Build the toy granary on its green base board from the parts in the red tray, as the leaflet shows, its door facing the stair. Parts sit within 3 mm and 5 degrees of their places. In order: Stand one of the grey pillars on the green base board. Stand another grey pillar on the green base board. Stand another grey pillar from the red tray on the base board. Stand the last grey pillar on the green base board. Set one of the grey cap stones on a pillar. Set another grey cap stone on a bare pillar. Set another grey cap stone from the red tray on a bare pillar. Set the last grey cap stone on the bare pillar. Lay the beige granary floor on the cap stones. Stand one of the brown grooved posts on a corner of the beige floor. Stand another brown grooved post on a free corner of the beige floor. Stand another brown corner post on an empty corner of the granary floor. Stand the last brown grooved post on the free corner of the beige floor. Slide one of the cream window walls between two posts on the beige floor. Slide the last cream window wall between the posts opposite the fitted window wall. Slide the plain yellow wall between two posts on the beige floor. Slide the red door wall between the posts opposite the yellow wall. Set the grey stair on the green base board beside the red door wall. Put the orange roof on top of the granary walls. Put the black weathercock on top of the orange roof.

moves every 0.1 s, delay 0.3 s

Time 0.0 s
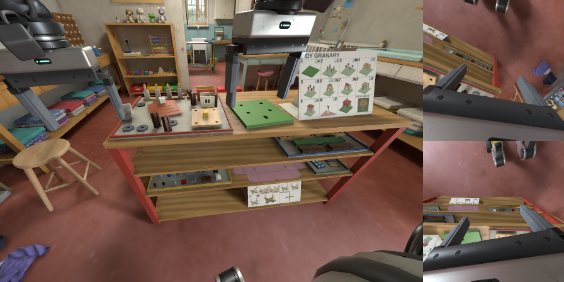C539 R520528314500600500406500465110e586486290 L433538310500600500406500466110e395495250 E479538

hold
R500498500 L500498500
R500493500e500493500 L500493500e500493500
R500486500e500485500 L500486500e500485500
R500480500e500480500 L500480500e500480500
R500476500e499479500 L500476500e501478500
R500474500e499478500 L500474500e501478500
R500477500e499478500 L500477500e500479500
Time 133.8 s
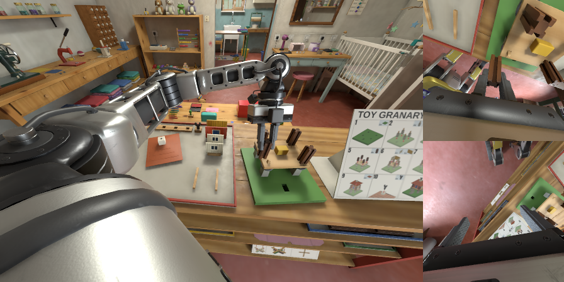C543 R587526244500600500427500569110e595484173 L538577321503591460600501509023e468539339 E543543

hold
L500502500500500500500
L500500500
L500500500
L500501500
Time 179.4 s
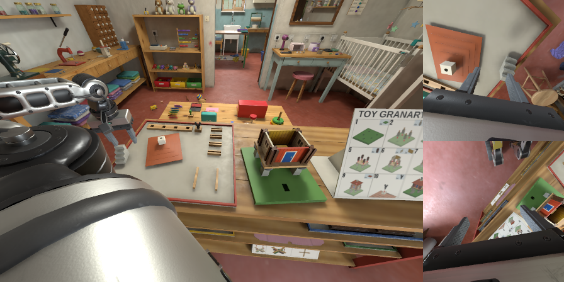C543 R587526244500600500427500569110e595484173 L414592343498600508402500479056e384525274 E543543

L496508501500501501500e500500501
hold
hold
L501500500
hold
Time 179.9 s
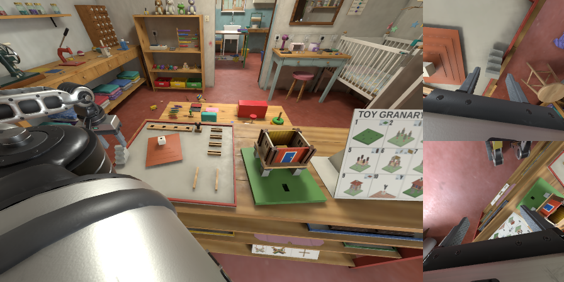C543 R587526244500600500427500569110e595484173 L403598344499600509401500490056e384526272 E543543

L500502500
L500509501
L500518501500499500500
L500525501
L500526500e500508505
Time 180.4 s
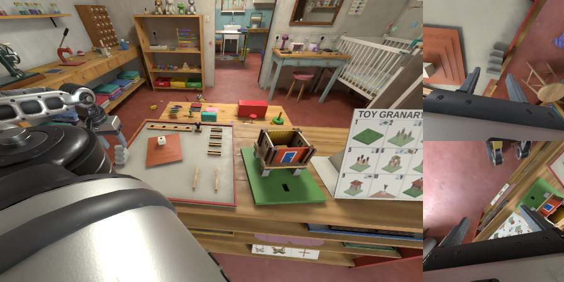C543 R587526244500600500427500569110e595484173 L403598344499600509401500490056e384526272 E543543

L500521500
L500514500
L500507500
hold
hold
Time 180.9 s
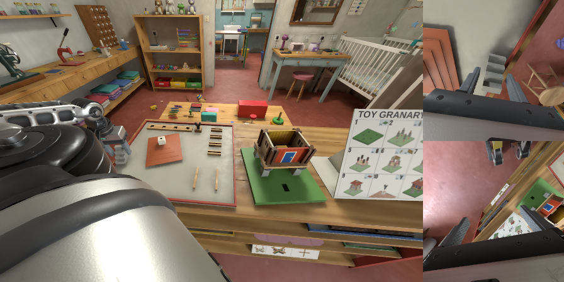C543 R587526244500600500427500569110e595484173 L403610345499600509401500489056e384529276 E543543

L500499500500500499460
L500500500500500499460
L500500500500500500460
hold
L500500500500500500460
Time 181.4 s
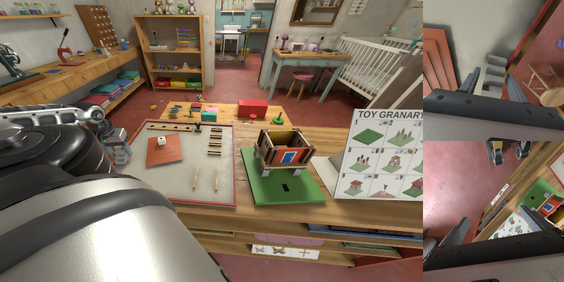C543 R587526244500600500427500569110e595484173 L403611345499600509401500489056e384529276 E543543

L500500500500500500490
L500500500500500500490
L500500500500500500490
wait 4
L500493500
L502486499
L510479497
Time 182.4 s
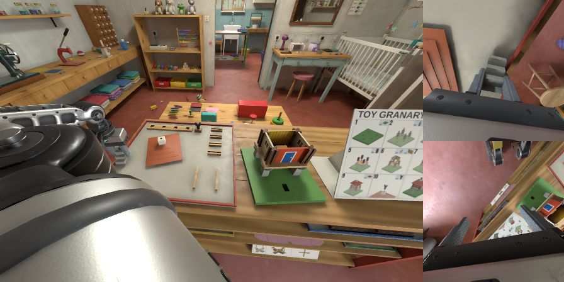C543 R587526244500600500427500569110e595484173 L403612345499600509401500489036e384529276 E543543

L519474496e500496497
L531472494e500498498
L541473492500501500500
L547477490
L549480490
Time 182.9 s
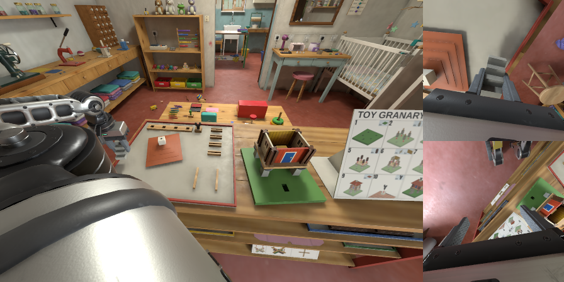C543 R587526244500600500427500569110e595484173 L407603344499600509401500489036e384527274 E543543

L550482490e504502522
L550482489e506505527
L550481490e508503531
L550482490500501500500e512504538
L549482489
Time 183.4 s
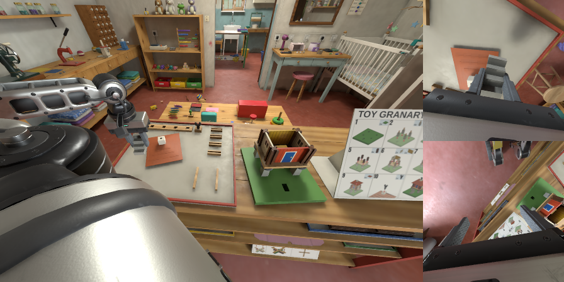C543 R587526244500600500427500569110e595484173 L435590338499600509401500490036e385526280 E543543

L549481490500501499500
L549482490
L550482490
L550482490
L550482490499501500500
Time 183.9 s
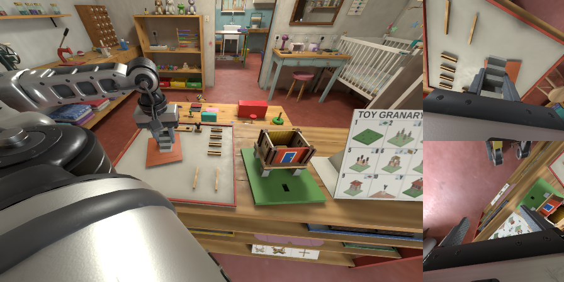C543 R587526244500600500427500569110e595484173 L461580332499600509400500491036e392528301 E543543

L550482489
L550483489e556497536
L551484489e557492530
L551486489e560492524
L551488489
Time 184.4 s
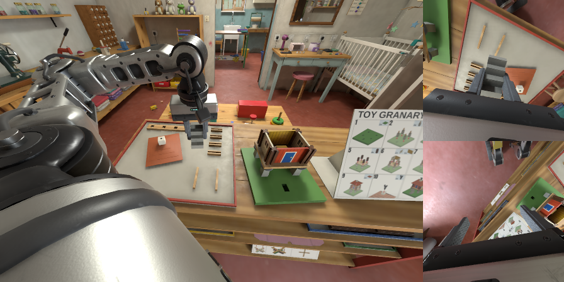C543 R587526244500600500427500569110e595484173 L488570326499600508400500492036e416530327 E543543

L552490489500501499500e557489512
L553492489e555483506
L553496489
L552501489500501500500
L552506489
